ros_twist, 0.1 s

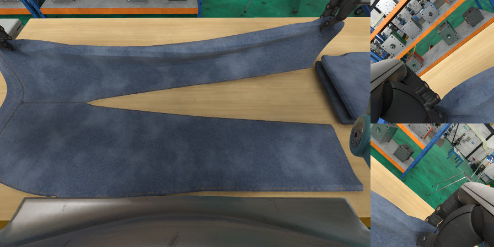R 621 -393 166, 20 -1 -98, 98 -5 20, 0, tips 16 35 125, 22 49 125, 3 47 124. L 581 516 130, 19 4 -98, -95 -22 -20, 0, tips 16 -35 125, 22 -49 125, 5 -49 125. Base. Head 0 63. Camera 165 0 440, 45 0 -89, 0 -100 0

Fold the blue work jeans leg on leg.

right_twist: {linear: {x: -0.077, y: -0.001, z: 0.083}, angular: {x: 0.02, y: -0.23, z: 0.07}}
right_gripper: {position: 0.000}
right_thumb: {thumb_x: 0.000, thumb_y: 0.000, thumb_z: 0.000}
right_index: {index_x: 0.000, index_y: 0.000, index_z: 0.000}
right_middle: {middle_x: 0.000, middle_y: 0.000, middle_z: 0.000}
left_twist: {linear: {x: -0.043, y: 0.003, z: 0.061}, angular: {x: 0.04, y: -0.23, z: -0.22}}
left_gripper: {position: 0.000}
left_thumb: {thumb_x: 0.000, thumb_y: 0.000, thumb_z: 0.000}
left_index: {index_x: 0.000, index_y: 0.000, index_z: 0.000}
left_middle: {middle_x: 0.000, middle_y: 0.000, middle_z: 0.000}
cmd_vel: {linear: {x: 0.000, y: 0.000}, angular: {z: 0.00}}
head: {pan: 0.00, tilt: 0.00}
